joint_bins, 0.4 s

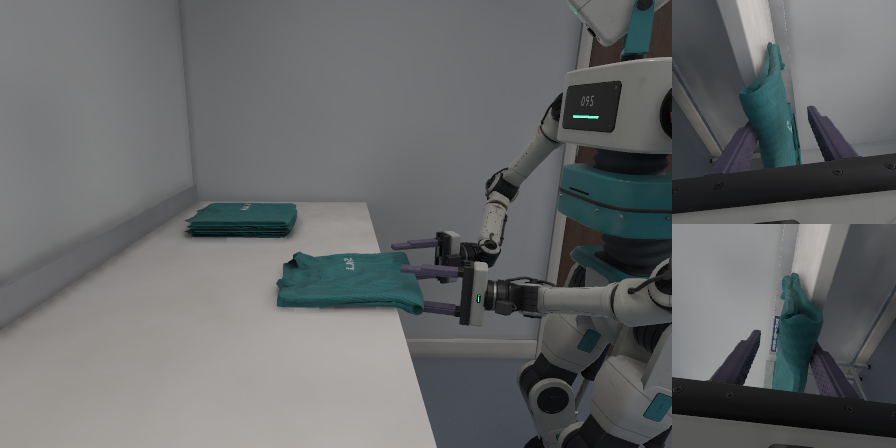R joints 24 33 -80 93 -75 -55 28, 525 -80 25, 96 27 -1, -1 0 -100, 68. L joints 26 32 -83 93 -73 -59 27, 522 76 25, 97 -25 0, 0 0 100, 68. Torso joints 378. Base. Camera 656 951 399, 2 -97 -26, -100 -2 1

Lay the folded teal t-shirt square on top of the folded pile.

128 129 129 132 129 128 125 127 128 130 130 135 132 128 122 126 128 128 128 128
